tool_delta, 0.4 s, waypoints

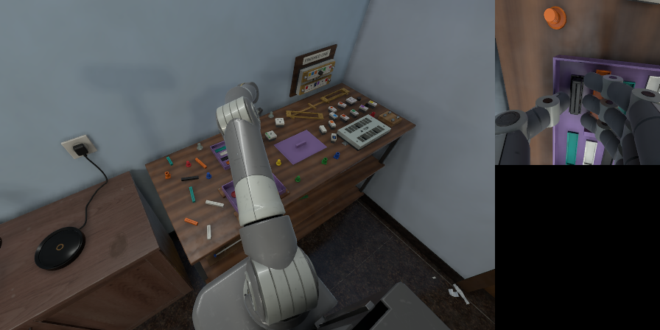R -22 801 873, -8 99 12, 53 14 -83, 15, tips 0 -22 176, 30 16 178, 0 17 178, -30 16 178. Base. Camera 843, 0 76 65, 100 0 0

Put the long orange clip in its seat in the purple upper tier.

R500500498500500500502t500500500i500503500m500502500r500503500 B500500500
